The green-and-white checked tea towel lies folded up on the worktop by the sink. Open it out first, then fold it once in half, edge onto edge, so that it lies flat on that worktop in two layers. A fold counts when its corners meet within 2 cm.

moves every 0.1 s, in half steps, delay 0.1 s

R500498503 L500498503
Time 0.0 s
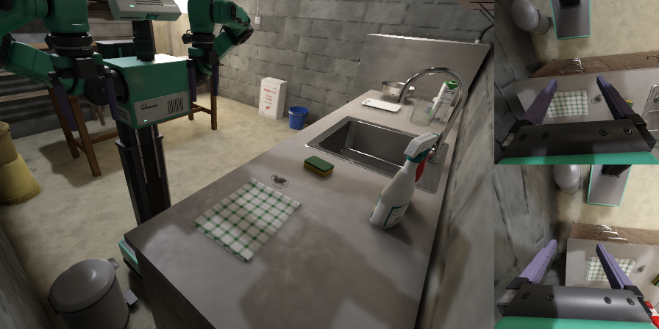C532 R417560382500600500564500577080e352524405 L470562445500600500564500577080e493516512

R500494503 L500494503
R500482503e500482500 L500482503e500484500
R498466504e500466500 L498466504e500466500
R498452504e501454501 L498452504e500456500
R498446504e504452502 L498446504e499456499
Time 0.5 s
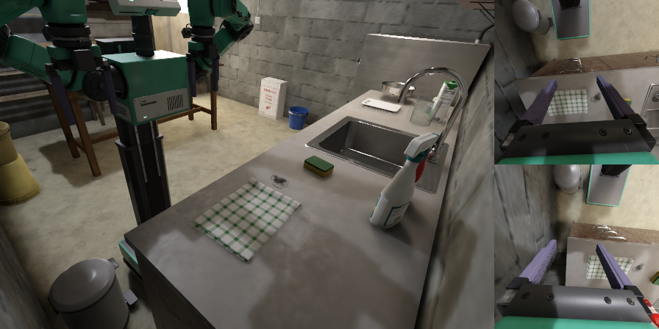C532 R417553382500600500564500577080e352517405 L470554445500600500564500577080e493510512

R500448503e503454500 L500450503e499458499
R500456503e501458499 L500458503e501460499
R500460503e501458499 L500460503e501460499
R500458503e500458500 L500458503e500458500
R500458503e500458500 L500458503e500458500
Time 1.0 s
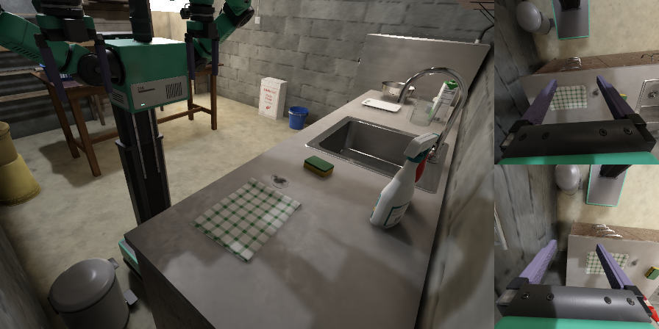C532 R417542382500600500564500577080e353506405 L470543445500600500564500577080e493498512

R498462504e499460499 L498464504e503460500
R498474504e497470497 L498476504e503468500
L500490503
hold
hold
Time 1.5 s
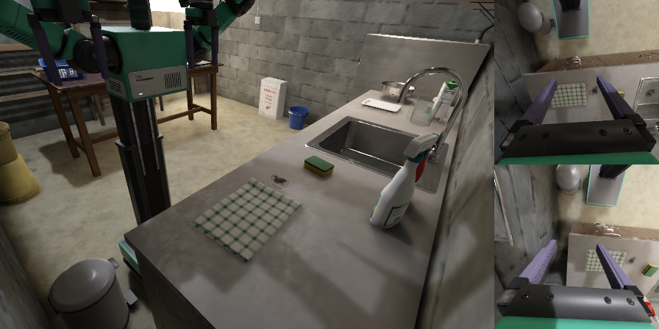C532 R417537382500600500564500577080e352500405 L470538445500600500564500577080e493492512

hold
hold
hold
R498498504500504500500
R497500500501508499500
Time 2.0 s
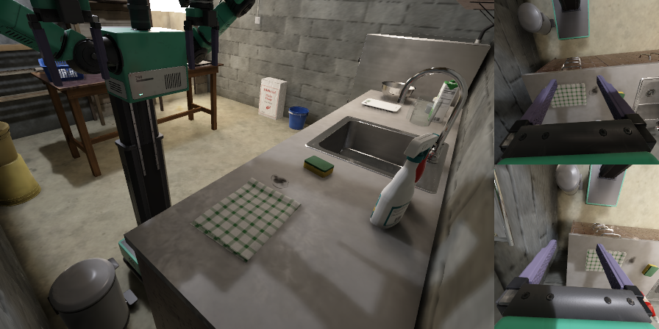C532 R417537382500600500565500576080e352500405 L470538445500600500564500577080e493492512

R495502497500516497500
R492504494502524496500
R489506494503530495500
R488508492506536495500
R486512491506544495500
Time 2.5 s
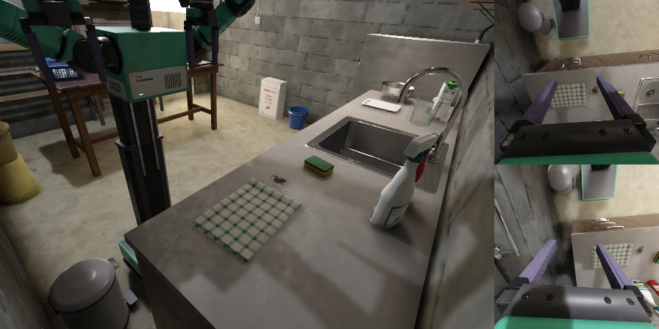C532 R415539380504600503581495559080e349503404 L470538445500600500564500577080e493492512

R486514491507550493500
R488518489510556494500
R488520489513560494500
R491524490514564495500
R493526493517568495500e488534492
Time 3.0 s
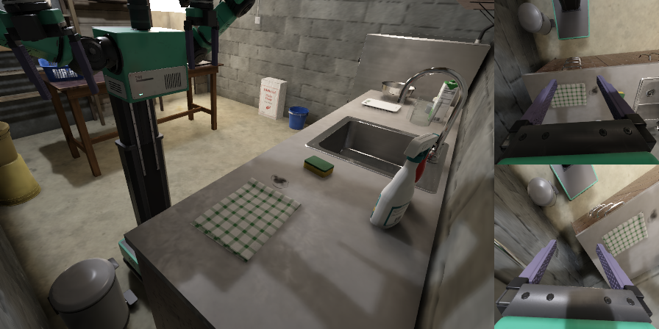C532 R411545376514599509599486503080e344510404 L470538445500600500564500577080e493492512

R499528496521570497500e489540488
R504532496523572499500e492544485
R509534498525574502500e495544486
R514534501530576503500e500544484
R521536506532576506500e505544482
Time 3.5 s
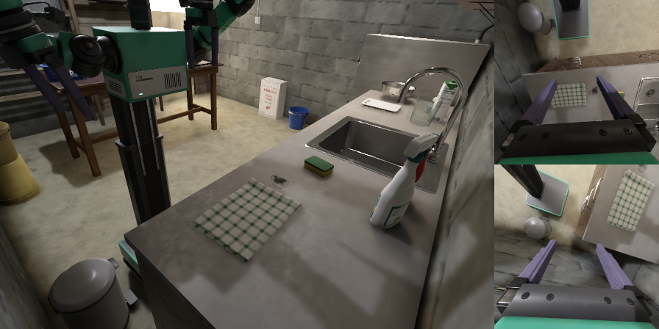C532 R414554374524595520577493437080e343522400 L470538445500600500564500577080e493492512

R528536510532576509500e511544479
R535534512532574512500e515540478
R540532515533572516500e523536474
R544532520534572521500e527532473
R547528523531572523500
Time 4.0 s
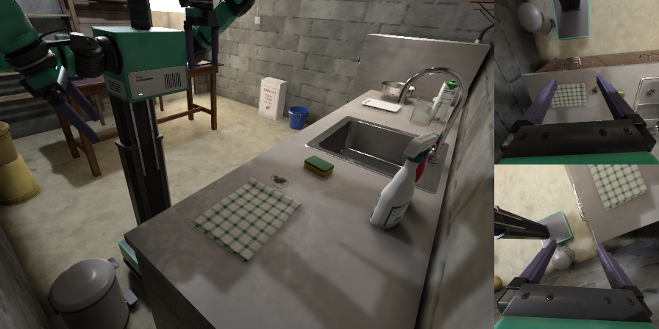C532 R424564377528591531520526405080e347532394 L470538445500600500564500577080e493492512

R548524524528570526500
R549520526525568528500e540518476 Le500500497
R549516526522566531500e541510474
R548510524521568532500e545500476 Le501500499
R545508524518568535500e545496479 Le500502497
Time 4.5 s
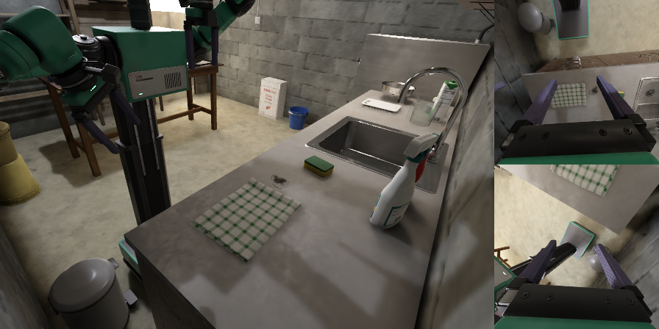C532 R437569383523591535454542422080e358536388 L470538445500600500564499577080e493492512

R543502521512566535500e544490483
R538500519508566533500e542486484 Le501500499
R536498516505566530500e540482488
R530494513502564530500e540478491
R528492510498564528500e539474492
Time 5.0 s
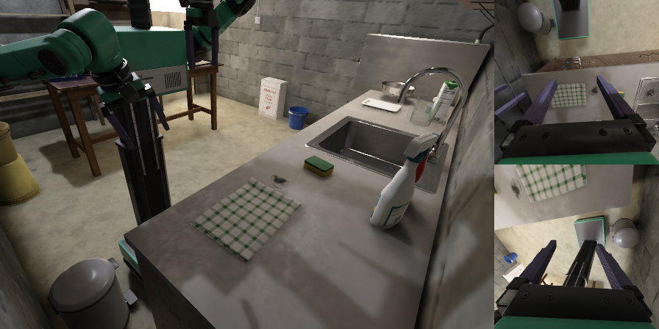C532 R446569386516594530412527461080e369531384 L470538445500600500564499577080e493492512

R525492507495562528500e536470495
R522492504493560525500e534472496
R517490501492558521500e531470499
R514490498490556519500e525470502
R510488496488554516500e524470503
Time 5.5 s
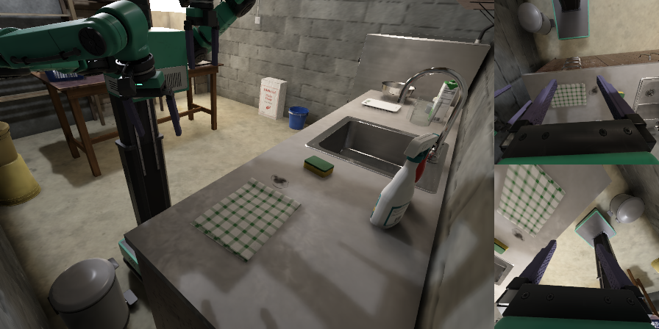C532 R452567386507598518401505513080e377524383 L470538445500600500564499577080e493492512

R509488495488550513500e522472504
R507488493488544511500e518472505
R506490495490540509500e515478505
R503490495490536506500e514476507
R502490496491530505500
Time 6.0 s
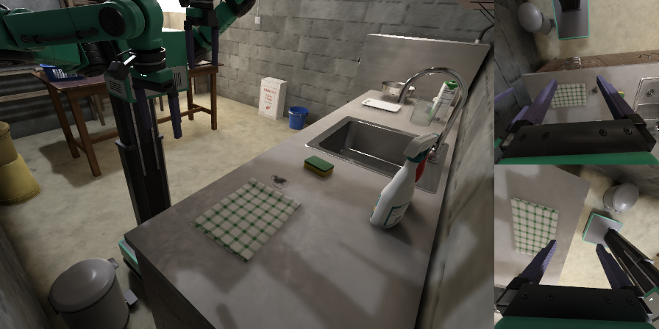C532 R454564384502600506414499551080e381517385 L470538445500600500564499577080e493492512

R502490496491524505500
R500494497493518504500
R500496497496514501500
hold
R499496501
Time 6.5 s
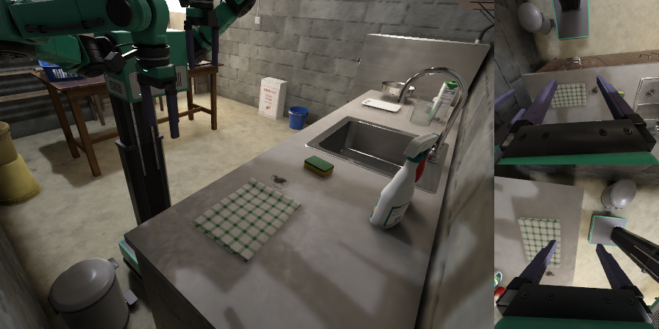C532 R454563383500600501423500564080e383515385 L470538445500600500564500577080e493492512

hold
hold
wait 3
R497498505
R498498507
hold
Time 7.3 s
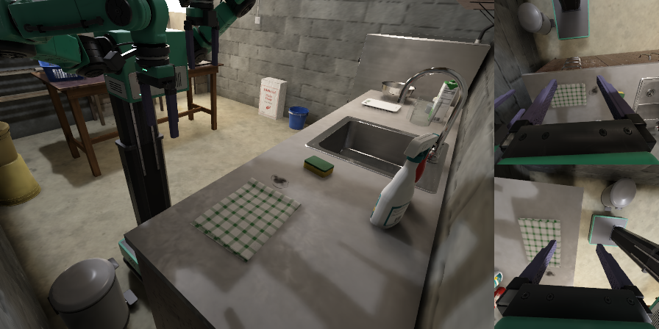C532 R454563383500600501423500564080e383515385 L470538445500600500564500577080e493492512

hold
R499498501499500501497 L501500501500498500497
R500502500 L516512494497486500500
R502504496500500500494 L532526485494472500494
R503506495 L542532481493464498500
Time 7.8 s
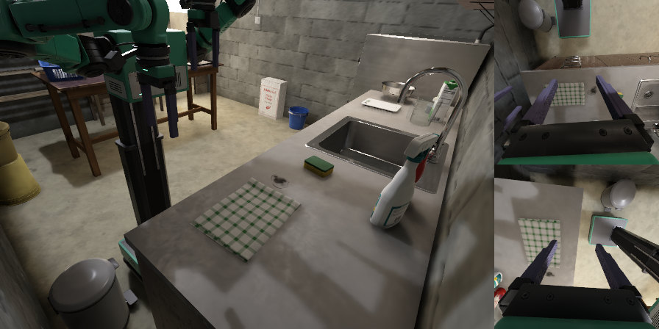C532 R454563382500600500423500564074e383515385 L473541443500600499556501583074e494493512

R503506495500500500497 L542532479493464498497
R502506493 L540534478493464501500
R502506493499500499497 L538534480493464501497e506508498
R502508493 L538534480493464501500e504506496
R499508493500500500497 L535532479493464501497
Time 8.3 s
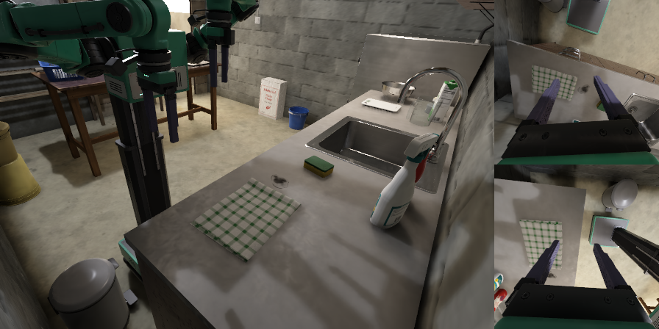C532 R455566380500600500423500564065e384516385 L486551436501600493522507597065e496496512

R501508492 L532534479491464502500
R503508492500500500497 L532536479491464502497
R505508490 L532536479493464504500
R503508492500500500497 L531536481493464504497
R502508490 L528536480491464505500
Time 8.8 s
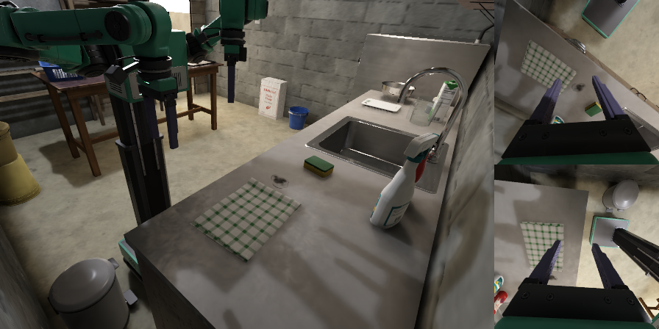C532 R456569377500600501423499564059e385516385 L494561430501599487488513598059e499499510

R502510490499502499497 L527536482491464505497
R502510490 L527536482491464505500
R504510489499500501496 L525538483491466505496e506512495
R505510488 L522538483490466506500e506512495
R504510489500500500497 L521538484490466506497
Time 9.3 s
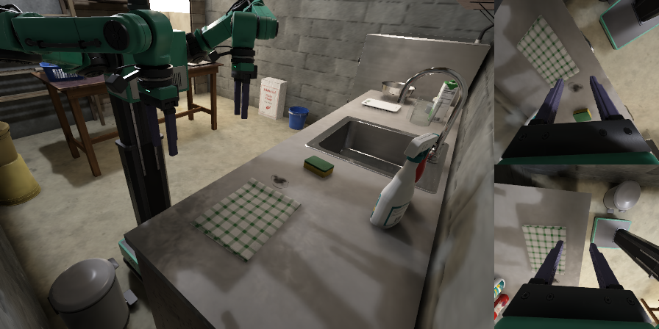C532 R457571373499600500423499564052e386518384 L501571425501598480460519590052e501503509

R504512489 L519540486490466506500
R502512487499500499497 L516540485488466508497
R502512487e508498501 L513540488488466508500
R504512486500500500496 L513538491488466508496e514528501
R505510488 L512540492490466509500e515532502
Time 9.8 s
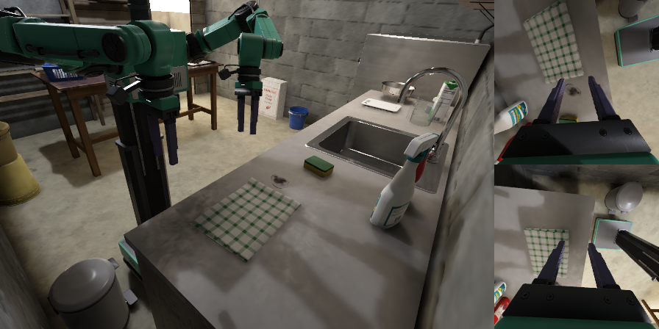C532 R458575369500600500424500564042e388518384 L506583421502596471430522568042e504508509

R504512486 L512540492488466511500e514530501
R505512485 L506540492487466509500e511526501
R505514485 L501542492487466509500e511528501
R504514486 L488542481487468509500e509530489
R502514485499500499497 L478540466485468510497
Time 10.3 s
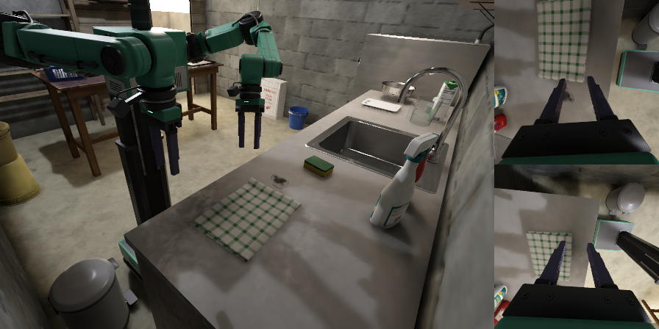C532 R460579365500600500423499564042e390519384 L506593417503592462412521543042e507515509

R504516483 L465540451484470515497
R504516483 L454538439484470515500
R505514482 L445538429481472514500
R504514483 L440536423479474513500
R504514486 L435534421479476513500e471528425
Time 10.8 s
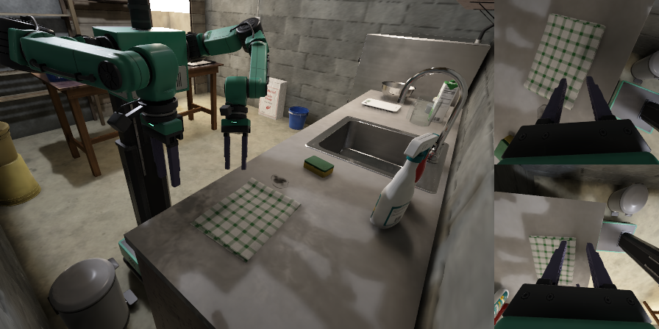C532 R461584360500600500423500564039e393521384 L494604400504586449402513515039e504520494

R504514486 L434532419479476513500e465530427
R505514485 L434530419478478514500
R504512486 L438528424479480513500e454534433
R504510489 L447524437484482512500e457534445
R503508495 L460516452487486509500e463528458
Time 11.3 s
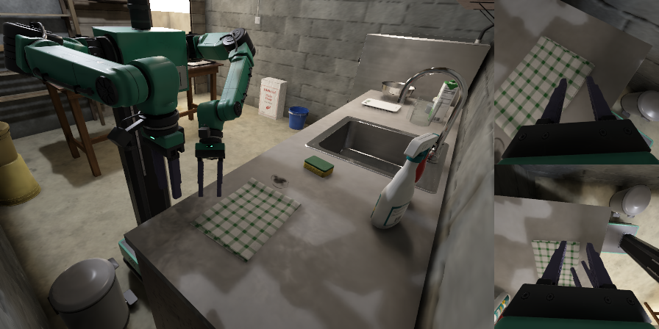C532 R463588355500600500423500564039e396524384 L477614378505576435400501494039e493528476

R501502499 L479508476491492502500e476514476
hold
hold
hold
R500498503
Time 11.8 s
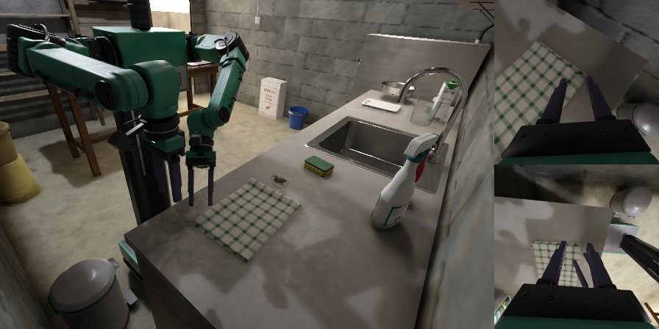C532 R463588355500600500423500564039e397524384 L475614376506574433400500491039e490529473

hold
L498498504
L500496506
hold
hold
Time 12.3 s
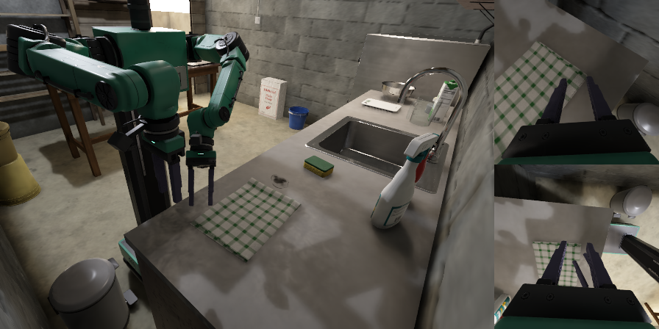C532 R463588354500600500423500564039e397524384 L475614376506574433400501491039e490529474

hold
hold
L515504490
L534512478
L535522479
L523528490
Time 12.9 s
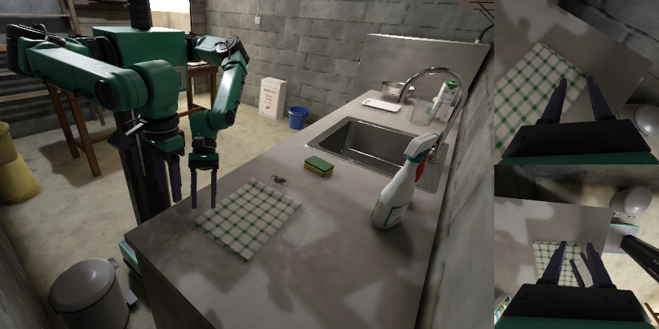C532 R463588354500600500423500564039e397524384 L480616373506575434400501491039e490536474

L509528498
L501522501
L497512503
L498504504
hold
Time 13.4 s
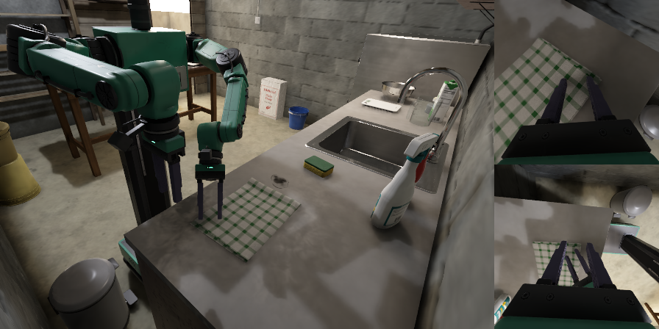C532 R463588354500600500423500564039e397524384 L482622371506574433400500492039e489542473

hold
hold
hold
L498496504
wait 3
L498500504
L498502504
hold
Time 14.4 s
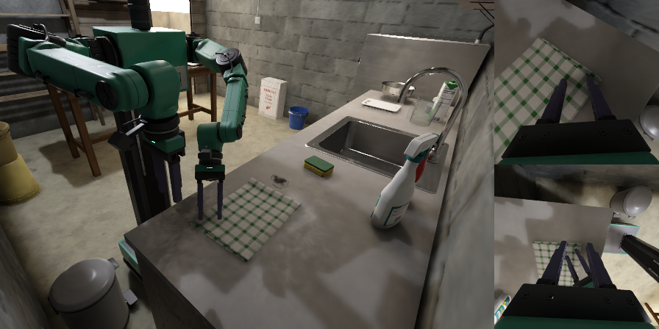C532 R463588354500600500423500564039e397524384 L482622371506574433400500491039e489542473

hold
hold
L500500506
L500502506
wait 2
L501500504500500500497
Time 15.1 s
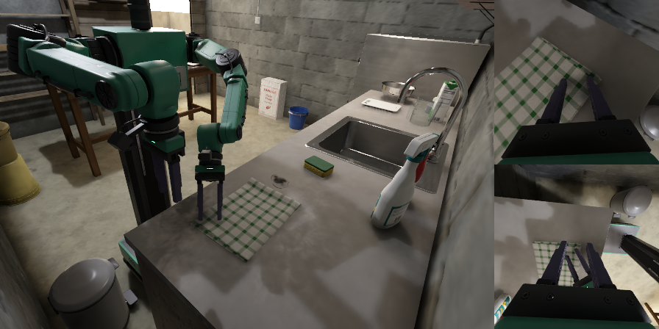C532 R463588354500600500423500564039e397524384 L482623371506574433400500491039e489542473

L501500504500500500492
L504500504
L504500504500500500496
L504500504
L504500504501500499496
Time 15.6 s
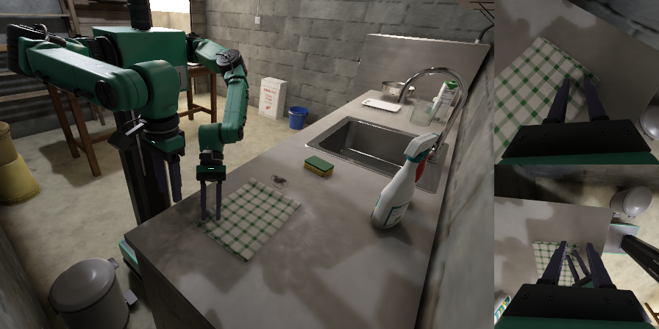C532 R463588354500600500423500564039e397524384 L482623371505574433400500492028e490542474

L505500506
L504500504500500500496
L504500504
L505500503500500500496
L505500503
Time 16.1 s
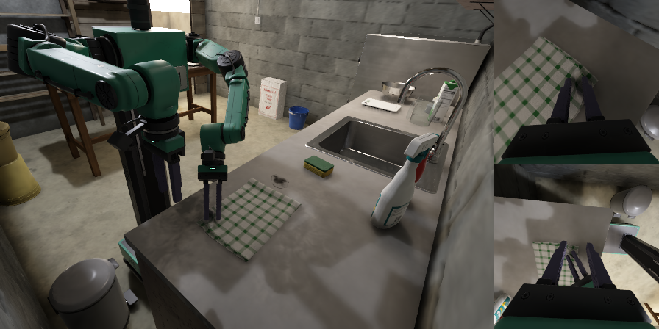C532 R463588354500600500423500564039e397524384 L484623372505574433400500492016e490543474

L507500505500498500496
hold
L504500504501500499497
L505500503
L507500505500500500497
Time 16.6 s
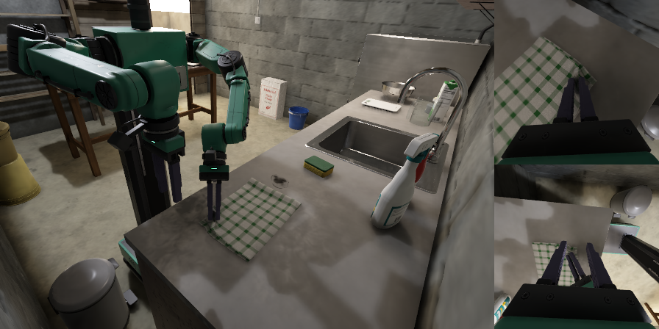C532 R463588354500600500423500564039e397524384 L485623372506575434400500491003e491544475

L505500506
L504500504
L504500504
L504500504
L503500503
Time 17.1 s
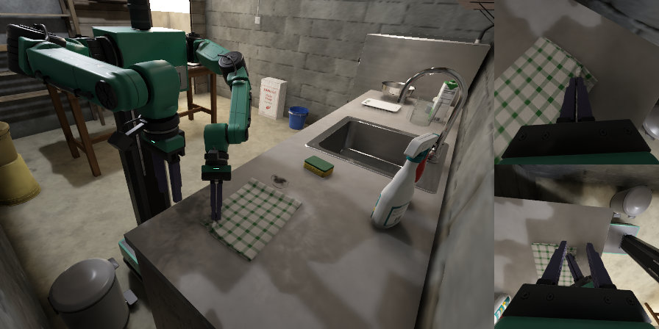C532 R463588354500600500423500564039e397524384 L486623372505574433400500491003e491544475

L504496504500498500500
L512470513500494506500
L519442521498488510500
L521430524499486511500
L517438522499488511500
